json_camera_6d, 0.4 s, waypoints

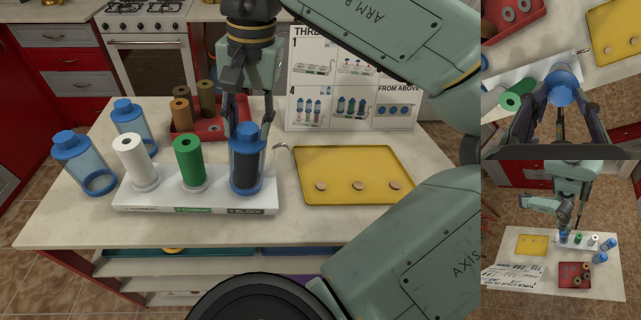R 14 -61 403, 0 67 74, 94 25 -23, 50. Base. Head 13 48. Camera 473, 0 -67 -74
{"arm": {"position": [0.014, -0.061, 0.403], "rotation": [0.344, -0.695, 0.632, 0.939, 0.255, -0.230], "gripper": 0.050}, "base": [0.000, 0.000, 0.000], "head": [0.221, 0.838]}

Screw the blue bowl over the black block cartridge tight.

{"arm": {"position": [0.014, -0.061, 0.404], "rotation": [0.329, -0.699, 0.635, 0.944, 0.244, -0.221], "gripper": 0.030}, "base": [-0.001, 0.000, 0.000], "head": [0.218, 0.836]}
